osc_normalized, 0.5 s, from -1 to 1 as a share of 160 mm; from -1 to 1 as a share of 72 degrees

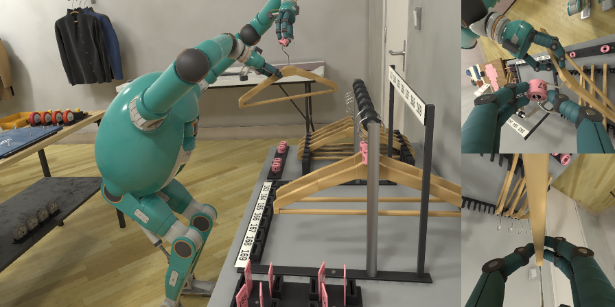R 502 37 307, 62 53 -57, -64 77 3, 6, tips 0 -11 145, 12 12 146, -12 12 146. L 531 70 429, -5 -66 -75, 20 73 -65, 24, tips 0 21 145, 12 -21 146, -12 -21 146. Base. Camera 752 -1447 547, -28 90 -33, 96 26 -10

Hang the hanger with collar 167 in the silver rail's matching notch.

[0.000, 0.000, 0.000, 0.000, 0.000, 0.000, 1.00, 0.000, 0.000, 0.000, 0.000, 0.000, 0.000, 0.000, 0.000, -0.006, -0.057, -0.045, -0.057, 0.254, -0.374, -0.059, 0.85, 0.000, 0.000, 0.000, 0.000, 0.000, 0.000, 0.000, 0.000, 0.000, 0.000, 0.000, 0.000]
